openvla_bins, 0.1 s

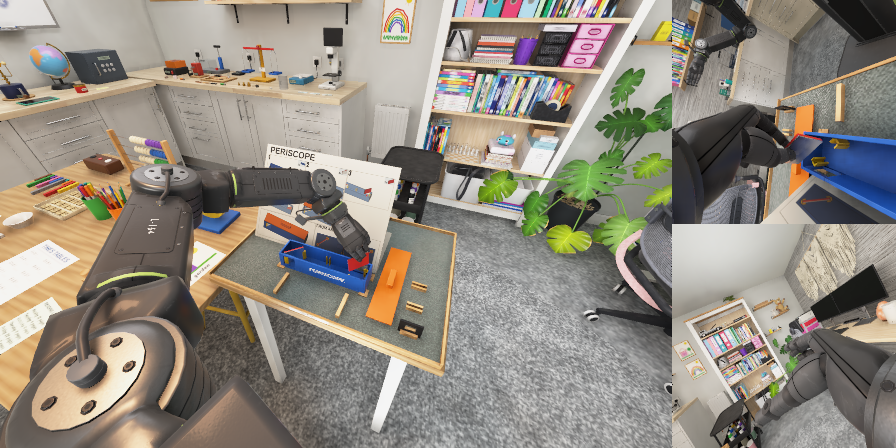R 528 197 123, -19 -50 85, 92 -39 -2, 81, tips 13 -10 103, 18 89 104, 3 90 105, -11 90 102, -24 88 86. L 55 81 655, 37 60 71, -44 -56 70, 0, tips 12 -34 105, 13 -48 106, 5 -37 58, -8 -35 51, -18 -33 46. Base. Head 40 39. Camera 597, 0 -77 -63

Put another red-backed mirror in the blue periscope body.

128 128 128 128 128 128 255 128 128 128 128 128 128 128 128 128 128 128 128 128 128 128 128 129 130 126 129 128 1 128 128 128 128 128 128 128 128 128 128 128 128 128 128 128 128 128 128 128 128
